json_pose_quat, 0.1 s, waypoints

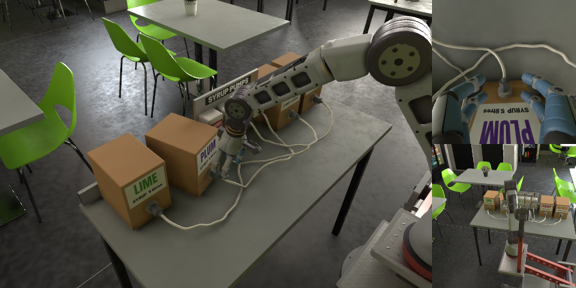R 494 -588 128, 4 -16 -99, 97 23 0, 63, tips 18 -40 147, 18 39 147, -18 39 147, -18 -39 147. Camera 1042 -80 836, -54 -55 -64, -71 71 -1
{"arm": {"position": [0.494, -0.588, 0.128], "rotation": [0.065, 0.619, 0.781, -0.051], "gripper": 0.063, "thumb": [0.018, -0.040, 0.147], "index": [0.018, 0.039, 0.147], "middle": [-0.018, 0.039, 0.147], "ring": [-0.018, -0.039, 0.147]}}

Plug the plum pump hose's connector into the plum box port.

{"arm": {"position": [0.481, -0.538, 0.194], "rotation": [0.061, 0.619, 0.781, -0.050], "gripper": 0.093, "thumb": [0.018, -0.055, 0.147], "index": [0.018, 0.055, 0.147], "middle": [-0.018, 0.054, 0.147], "ring": [-0.018, -0.054, 0.147]}}
